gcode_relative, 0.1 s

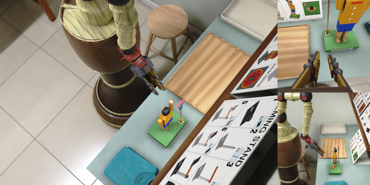R 442 24 128, 62 9 -78, 15 -99 0, 24. Base. Camera 1010 -303 1541, -39 16 -91, 59 80 -12

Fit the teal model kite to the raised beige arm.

G91 G1 X-0.4 Y0.0 Z0.4
